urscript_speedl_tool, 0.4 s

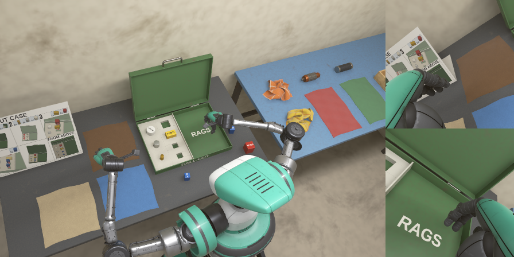R 270 1517 1003, 0 100 0, -34 0 94, 55, tips 15 12 125, 24 82 126, 6 82 125, -10 40 66, -21 39 59. L -200 1353 668, 1 100 1, 53 0 -85, 96, tips 15 12 123, 21 -106 124, 4 -106 125, -13 -107 122, -28 -104 102. Base. Camera 1637, 10 83 54, 99 -12 0

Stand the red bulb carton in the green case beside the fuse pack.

speedl(in_tool([-0.189, -0.071, -0.006, -0.01, 0.01, 0.05]), a=5) # right
rq_move(94) # right
set_thumb([0.000, -0.004, 0.000]) # right
set_index([0.000, 0.005, 0.000]) # right
set_middle([0.000, 0.005, 0.000]) # right
set_ring([0.000, 0.000, 0.000]) # right
set_little([0.000, 0.000, 0.000]) # right
speedl(in_tool([0.000, 0.000, 0.000, 0.00, 0.00, 0.00]), a=5) # left
rq_move(0) # left
set_thumb([0.000, 0.000, 0.000]) # left
set_index([0.000, 0.000, 0.000]) # left
set_middle([0.000, 0.000, 0.000]) # left
set_ring([0.000, 0.000, 0.000]) # left
set_little([0.000, 0.000, 0.000]) # left
set_base([0.000, 0.000, 0.000])
